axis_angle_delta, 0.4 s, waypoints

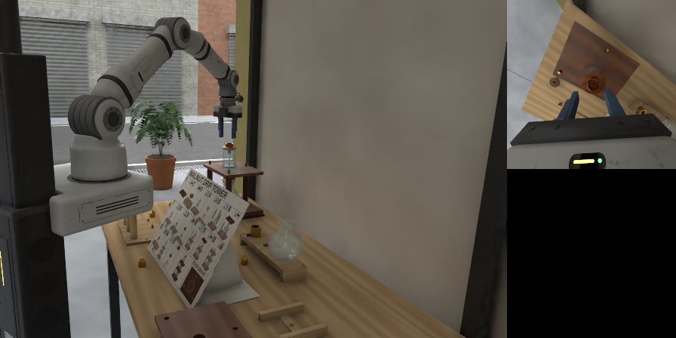R 719 93 1050, 0 0 -100, 17 -99 0, 48. Base. Camera -591 -984 1293, 79 57 -22, 59 -81 3

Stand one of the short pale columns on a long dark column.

position: -8.2 3.5 1.4; rotation: 0.09 0.09 0.99 0.7; gripper: 4.5
base: 0.0 0.0 0.0
